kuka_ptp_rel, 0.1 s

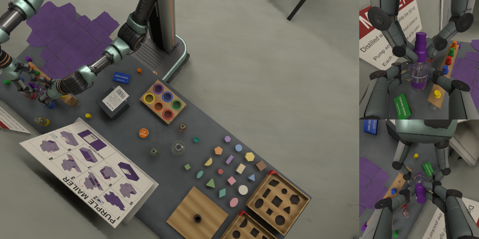R joints 63 -16 41 14 -92 -21, 692 18 264, 11 40 -91, 78 53 33, 13, tips 0 -14 145, 12 15 147, -12 15 146. L joints 31 -6 77 37 -71 19, 696 43 225, 52 -65 -56, -85 -44 -29, 31, tips 0 24 145, 12 -24 146, -12 -24 146. Torso joints 843. Base. Camera 562 696 1303, -13 -10 -99, -62 78 0

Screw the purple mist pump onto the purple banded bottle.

R: PTP_REL {A1 0.11, A2 0.02, A3 -0.26, A4 0.39, A5 -0.04, A6 10.61}
R: GRIP(0.0)
R: SET_index({index_x 0.0, index_y -1.2, index_z -0.1})
L: GRIP(15.6)
